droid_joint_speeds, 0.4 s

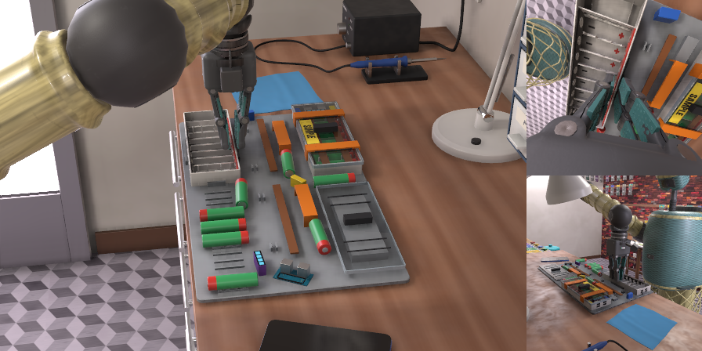R joints 120 5 72 95 -61 -75 -12, 630 223 49, 0 0 -100, 100 7 0, 12. Torso joints 493. Camera 618 -1033 713, 4 86 -51, 100 -6 -2

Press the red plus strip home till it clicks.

[-0.02, 0.00, 0.02, -0.04, -0.01, -0.03, -0.02, 0.89, -0.001]
